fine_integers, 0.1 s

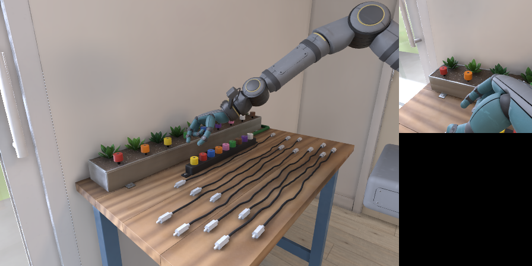R 563 325 136, -3 71 -71, 100 1 -3, 18, tips 13 18 105, 13 60 105, 5 37 63. Base. Camera 128 773 354, 65 -70 -30, -73 -68 -1
56272,32519,13634,-17507,-17500,-6904,1803,1286,1772,10459,1269,6003,10529,532,3667,6266,0,0,0

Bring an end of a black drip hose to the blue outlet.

57105,32265,10893,-17511,-17487,-6903,1617,1288,1920,10458,1269,5723,10527,531,3672,6262,-1,-3,2
